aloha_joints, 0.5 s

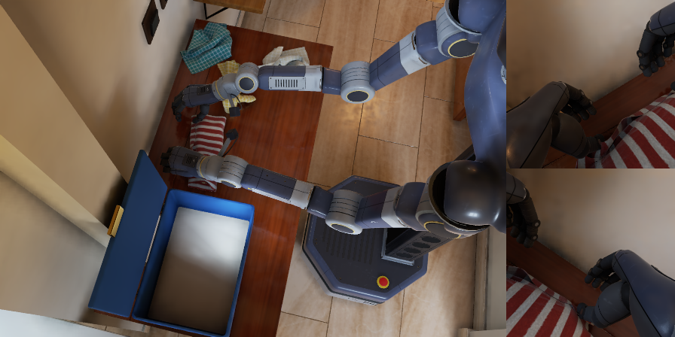R joints -8 39 -2 44 28 -26 -19, 718 -49 36, 32 28 -91, 91 18 37, 33, tips 15 22 124, 21 70 126, 4 71 125, -13 71 122, -28 73 109. L joints -12 33 6 56 3 -31 1, 699 91 40, 34 -16 -93, -93 4 -35, 32, tips 15 -23 125, 21 -70 125, 4 -70 125, -12 -71 122, -28 -73 110. Torso joints 620. Base. Camera 402 538 1233, 7 -37 -93, -97 -23 2
[-0.207, 0.571, 0.111, 0.981, 0.057, -0.533, 0.025, 0.34, 0.015, -0.023, 0.125, 0.021, -0.070, 0.125, 0.004, -0.070, 0.125, -0.012, -0.071, 0.122, -0.028, -0.073, 0.110, -0.135, 0.686, -0.026, 0.766, 0.494, -0.459, -0.331, 0.34, 0.015, 0.022, 0.124, 0.021, 0.070, 0.126, 0.004, 0.071, 0.125, -0.013, 0.071, 0.122, -0.028, 0.073, 0.109, 0.620, 0.000, 0.000, 0.000]

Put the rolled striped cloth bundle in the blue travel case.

[-0.202, 0.609, 0.108, 1.025, 0.056, -0.664, 0.025, 0.34, 0.015, -0.023, 0.124, 0.021, -0.070, 0.125, 0.004, -0.070, 0.125, -0.012, -0.071, 0.122, -0.028, -0.073, 0.110, -0.134, 0.712, -0.016, 0.821, 0.409, -0.580, -0.250, 0.34, 0.015, 0.023, 0.124, 0.021, 0.070, 0.125, 0.004, 0.071, 0.125, -0.013, 0.071, 0.122, -0.028, 0.072, 0.109, 0.620, 0.000, 0.000, 0.000]
